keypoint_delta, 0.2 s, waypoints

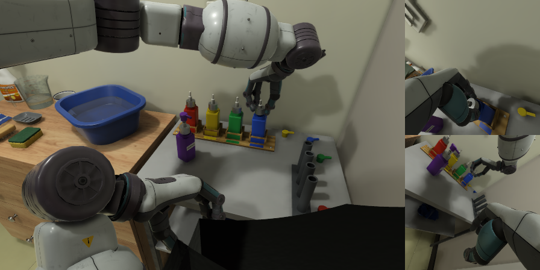R -19 395 249, 35 92 -17, 68 -12 72, 50, tips 22 23 154, 30 93 155, 6 93 154. L 194 364 693, 0 100 -1, 57 -1 -82, 24, tips 22 -35 153, 30 -79 155, 6 -80 154. Base. Camera 1306, -1 57 82, 100 2 0

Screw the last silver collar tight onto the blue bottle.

R500500500497501496503500503t500500500i500499500m500500500 L500499500481500507524500492t500484495i500511497m500506498 B500500500
